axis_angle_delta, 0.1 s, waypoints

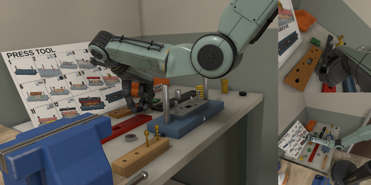R 496 390 33, 1 -1 -100, 60 -80 1, 20, tips 19 37 148, 31 75 150, 7 77 150, -13 51 68. Base. Camera -389 382 306, 97 0 -24, -2 -100 -8

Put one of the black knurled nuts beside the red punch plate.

position: 0.0 0.0 -1.3; rotation: 0.73 0.57 0.38 0.4; gripper: 0.6; thumb: 0.1 1.1 -0.3; index: -0.1 -0.7 -0.2; middle: 0.0 -0.5 -0.2; ring: 0.0 0.0 0.0
base: -0.1 0.0 0.0
